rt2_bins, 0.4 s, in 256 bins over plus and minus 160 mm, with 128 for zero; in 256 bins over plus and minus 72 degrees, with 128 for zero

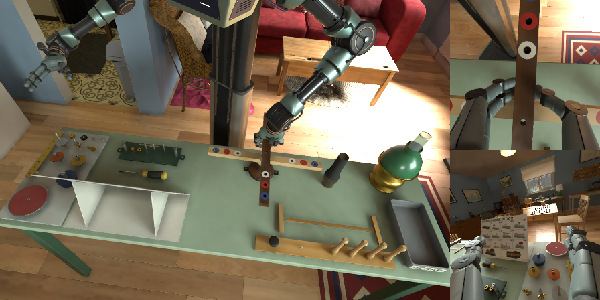R 487 -375 319, 60 79 -7, 78 -61 -17, 126, tips 0 -75 146, 12 74 147, -12 74 147. L 40 315 129, -27 -20 -94, -54 84 -2, 26, tips 0 22 144, 12 -21 146, -12 -21 147. Base. Camera 711 607 916, -52 -38 -76, -64 77 5

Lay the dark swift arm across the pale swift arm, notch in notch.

0 128 128 128 128 128 128 0 128 128 128 128 128 128 128 128 128 128 128 121 128 128 128 232 128 128 128 128 128 128 128 128 128 128 128 128
